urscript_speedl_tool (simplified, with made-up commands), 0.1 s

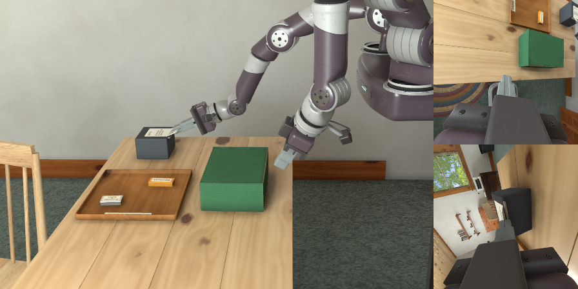R -163 647 1818, -92 38 11, 38 92 -5, 0. L 123 517 1193, -40 83 40, 28 -30 91, 0. Base. Camera 1520, -2 36 93, 100 5 0

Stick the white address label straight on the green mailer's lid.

right: speedl(in_tool([0.000, 0.000, 0.000, 0.00, 0.00, 0.00]), a=5)
right: rq_move(255)
left: speedl(in_tool([0.000, 0.000, 0.000, 0.00, 0.00, 0.00]), a=5)
left: rq_move(254)
set_base([0.000, 0.000, 0.00])
